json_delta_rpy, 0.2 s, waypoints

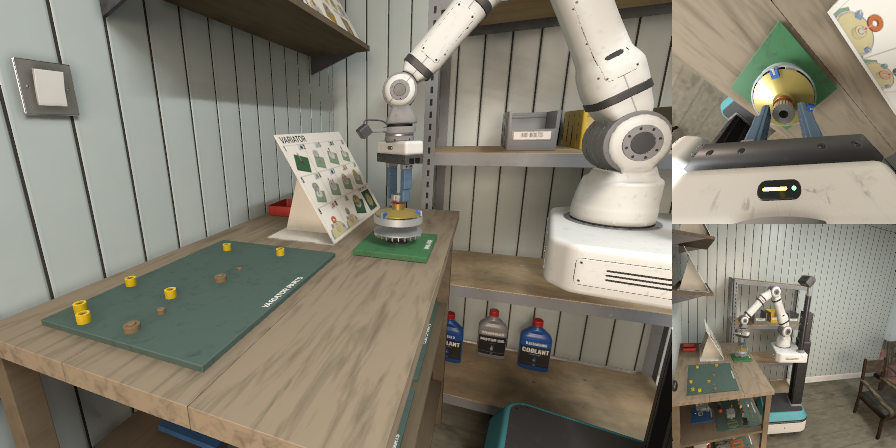R 473 148 967, -1 0 -100, 84 -55 0, 39. Base. Camera 185 911 1117, 50 -83 -26, -86 -51 -2

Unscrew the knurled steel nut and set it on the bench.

{"arm": {"position": {"x": -0.2, "y": 0.1, "z": 0.2}, "rotation": {"roll": -0.3, "pitch": -0.1, "yaw": -24.3}, "grip": 0.20}, "base": {"forward": -0.1, "left": 0.0, "turn_left": 0.0}}
